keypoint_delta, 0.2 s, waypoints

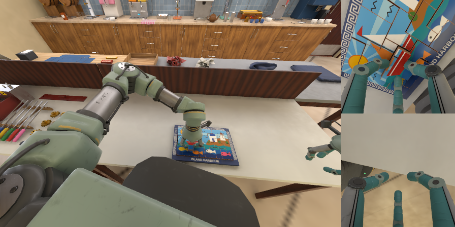R 570 446 155, 0 100 0, 94 0 -35, 44, tips 0 -30 146, 26 15 147, -26 15 146. L 104 546 279, 8 100 -1, 81 -7 -58, 32, tips 0 22 147, 24 -14 147, -20 -11 147. Base. Head 19 48. Camera 585, 0 75 67, 100 0 0

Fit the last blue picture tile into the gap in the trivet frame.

R500500500496500501505500498t500501500i500500500m500500500 L508501499477503510501498493t500488495i484510493m515508493 B500500500 E500500
